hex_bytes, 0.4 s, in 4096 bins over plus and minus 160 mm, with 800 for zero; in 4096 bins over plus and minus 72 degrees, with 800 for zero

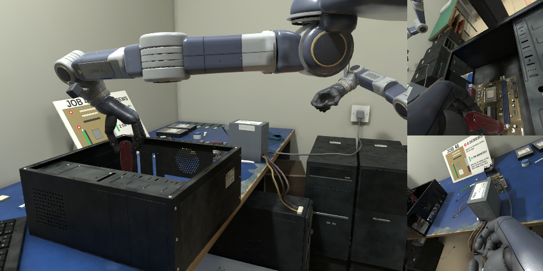R 463 193 1227, -31 49 -81, -86 22 46, 7, tips 17 31 106, 18 63 108, 6 44 74, -10 40 66, -21 39 59. L -211 228 814, -4 100 8, -100 -3 -7, 23, tips 15 -29 124, 20 -66 124, 5 -67 125, -13 -62 121, -28 -65 109. Base. Camera 411, 0 24 97, 100 2 0

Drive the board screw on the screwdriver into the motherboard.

8037FC802800800800EC08008008008008008008008008008008008008008008008028027FF800805820EC47EB7F88018047F480B800800800800800800800800800800800800
